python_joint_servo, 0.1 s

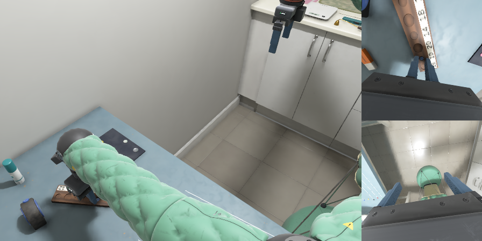R joints 116 28 -83 116 119 -96 92, 542 36 1154, 0 0 -100, 0 -100 0, 110. L joints -48 116 33 86 109 -74 11, 773 667 879, 0 0 -100, 0 -100 0, 17. Torso joints 522. Camera 353 871 1560, 41 -60 -69, -82 -57 1
right.servo_j([2.027, 0.488, -1.446, 2.032, 2.079, -1.681, 1.598])
right.gripper.move(0.110)
left.servo_j([-0.832, 2.030, 0.573, 1.502, 1.903, -1.286, 0.191])
left.gripper.move(0.017)
torso.move(0.522)

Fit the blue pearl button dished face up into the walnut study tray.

left.servo_j([-0.790, 2.032, 0.576, 1.499, 1.913, -1.331, 0.188])
